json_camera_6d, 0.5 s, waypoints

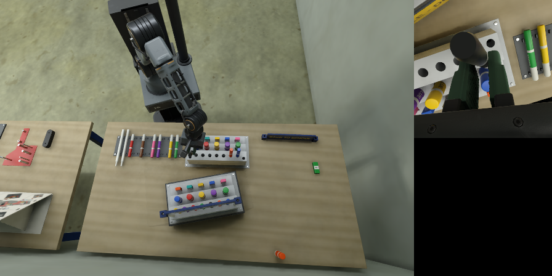R -68 52 942, -12 64 76, -98 -20 1, 14. Base. Camera 1934, -6 -37 -92
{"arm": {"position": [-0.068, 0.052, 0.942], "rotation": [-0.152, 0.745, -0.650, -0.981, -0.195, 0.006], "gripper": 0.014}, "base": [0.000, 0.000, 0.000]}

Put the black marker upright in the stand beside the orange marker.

{"arm": {"position": [0.078, 0.039, 0.954], "rotation": [-0.170, 0.384, -0.907, -0.982, -0.140, 0.125], "gripper": 0.000}, "base": [0.000, 0.000, 0.000]}
